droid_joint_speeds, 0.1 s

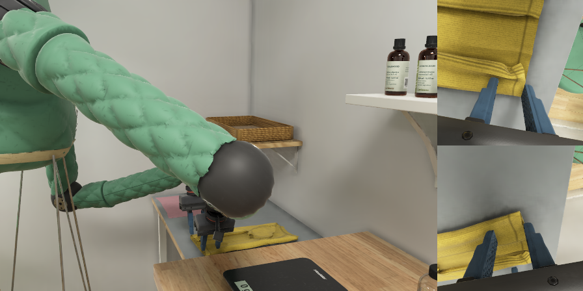R joints 56 44 -99 113 -121 47 -16, 546 -54 834, 0 43 -90, -100 0 0, 36. L joints 2 13 -27 114 20 -105 -56, 540 72 835, -1 -14 -99, -100 0 1, 32. Torso joints 893. Base. Camera 208 -1131 1360, 32 93 -18, 95 -32 0

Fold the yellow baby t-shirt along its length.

[0.07, -0.03, -0.13, -0.07, 0.02, -0.11, 0.01, 0.67, -0.02, -0.01, 0.01, -0.05, -0.02, 0.06, -0.03, 0.67, 0.005, 0.000, 0.000, 0.00]
